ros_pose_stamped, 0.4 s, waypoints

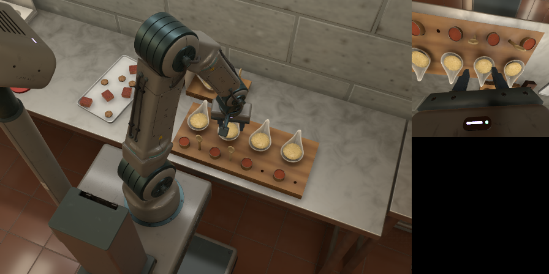R 363 -112 132, 16 2 -99, -22 98 -1, 52. Base. Camera -364 -349 1279, 49 22 -85, 39 -92 -1
pose: {position: {x: 0.3634, y: -0.1120, z: 0.1322}, orientation: {x: -0.110, y: 0.991, z: 0.002, w: 0.081}}
gripper: {position: 0.0515}
base: {forward: 0.0000, left: 0.0000, turn_left: 0.000}

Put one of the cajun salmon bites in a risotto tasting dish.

pose: {position: {x: 0.3838, y: 0.0290, z: 0.1316}, orientation: {x: -0.092, y: 0.994, z: 0.001, w: 0.054}}
base: {forward: -0.0001, left: 0.0000, turn_left: 0.000}
